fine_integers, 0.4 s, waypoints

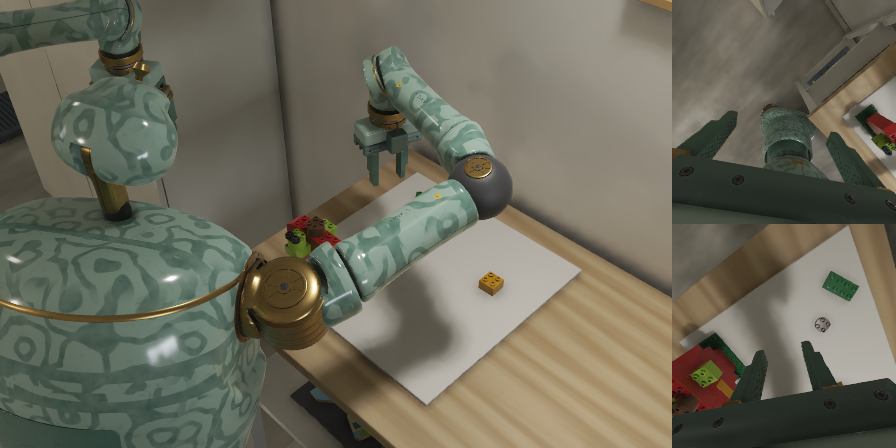R 570 -283 915, -1 0 -100, 63 -78 -1, 43. L 467 134 1037, 0 0 -100, 0 -100 0, 110. Base. Camera -535 -511 1822, 71 21 -67, 25 -97 -4
56995,-28287,91496,-29572,-10405,99,4303,46734,13414,103663,-31414,-20,3,11000,0,0,0

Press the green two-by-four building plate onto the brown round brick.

65173,-33240,86040,-24568,-19612,63,4303,46739,13421,103645,-31418,-19,7,11000,-2,-8,-3
